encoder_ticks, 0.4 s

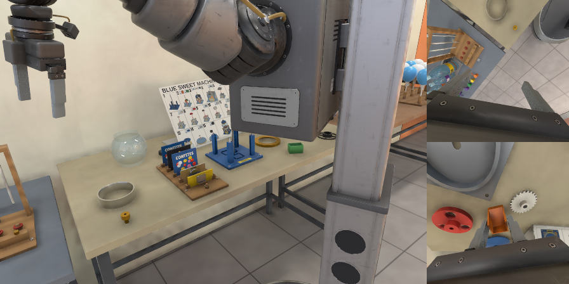R joints 90 94 -128 91 -31 2 83, 354 -673 44, 37 3 -93, -7 100 0, 40. L joints 150 55 -129 129 -81 20 -115, 423 401 382, 19 9 -98, -98 1 -19, 110. Torso joints 744. Base. Camera -161 671 497, 52 -76 -37, -84 -54 -7
3074,3121,593,3086,1700,2074,2991,40,3750,2671,580,3512,1129,2274,740,110,744,0,0,2048

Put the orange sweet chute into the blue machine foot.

3077,3127,603,3089,1687,2078,2974,29,3750,2671,580,3512,1129,2274,740,110,744,0,0,2048
